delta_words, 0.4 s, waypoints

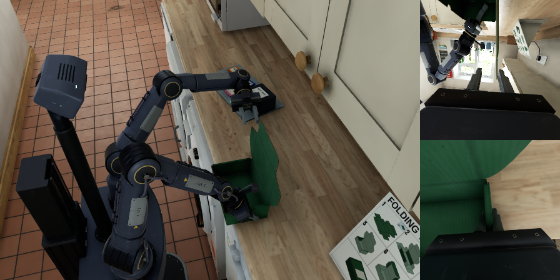R 106 1139 788, 54 84 11, 20 0 -98, 9. L 108 926 1057, 12 11 -99, 99 -2 12, 36. Base. Camera 1164, -3 69 72, 100 5 0

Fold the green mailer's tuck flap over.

R down 4 tipright 1 close 7 L right 29 up 17 near 51 tipnear 7 ccw 3 tipleft 5 close 28 B500500500
